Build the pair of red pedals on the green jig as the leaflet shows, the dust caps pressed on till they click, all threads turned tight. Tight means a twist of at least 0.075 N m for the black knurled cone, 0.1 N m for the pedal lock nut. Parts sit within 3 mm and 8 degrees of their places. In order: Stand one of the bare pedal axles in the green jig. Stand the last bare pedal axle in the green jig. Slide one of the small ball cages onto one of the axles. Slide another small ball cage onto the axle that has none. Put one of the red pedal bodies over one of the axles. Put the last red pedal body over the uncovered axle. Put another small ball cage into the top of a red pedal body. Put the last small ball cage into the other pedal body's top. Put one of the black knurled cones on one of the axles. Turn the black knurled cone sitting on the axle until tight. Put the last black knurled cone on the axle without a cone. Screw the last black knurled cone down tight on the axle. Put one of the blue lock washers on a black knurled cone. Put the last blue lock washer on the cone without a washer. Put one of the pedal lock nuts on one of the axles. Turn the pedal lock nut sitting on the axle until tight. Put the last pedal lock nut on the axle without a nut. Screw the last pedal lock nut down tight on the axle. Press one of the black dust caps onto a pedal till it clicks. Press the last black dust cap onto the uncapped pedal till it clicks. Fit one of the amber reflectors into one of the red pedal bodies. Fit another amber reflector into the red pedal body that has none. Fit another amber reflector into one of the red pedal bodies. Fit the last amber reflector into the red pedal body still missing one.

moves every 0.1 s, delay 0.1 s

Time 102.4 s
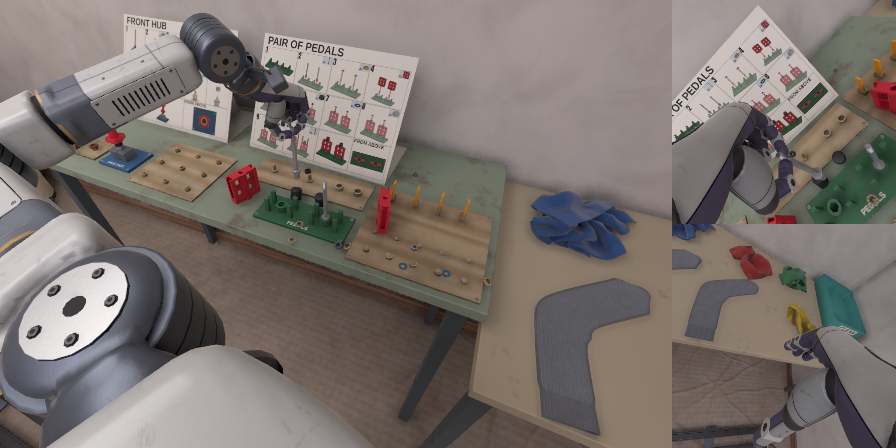C546 R642569208500600500574500567096t515488623i521606624m504606625r487607622l472604602e590544120 L474589391505600505438507422000t517466607i519447608m506456567r490459560l479460554e392555317 E547546

L483530495499499500500
L491517497e495503491
L497506499
L500500500
hold
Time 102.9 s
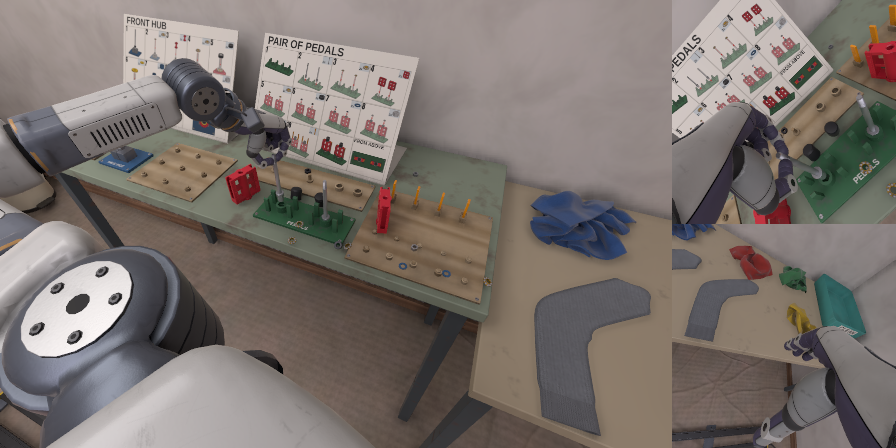C546 R642569208500600500574500567096t515488623i521606624m504606625r487607622l472604602e590544120 L467600389505600504438506422000t517466607i519447608m506456567r490459560l479460554e389556312 E547546

L500500500
L500504501
L501508501501501500500
L501509501
L500508500
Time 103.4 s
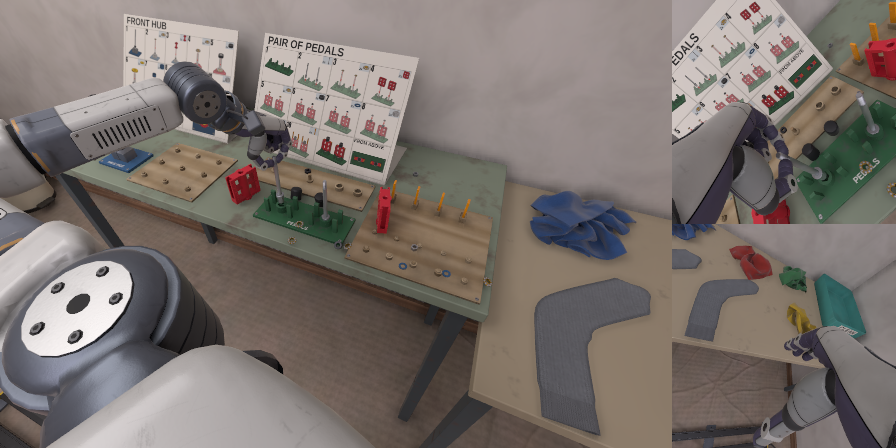C546 R642569208500600500574500567096t515488623i521606624m504606625r487607622l472604602e590544120 L468602389505600505438507422000t517466607i519447608m506456567r490459560l479460554e390556312 E547546

L500508500
L500508500
L500507500
L500507500
hold
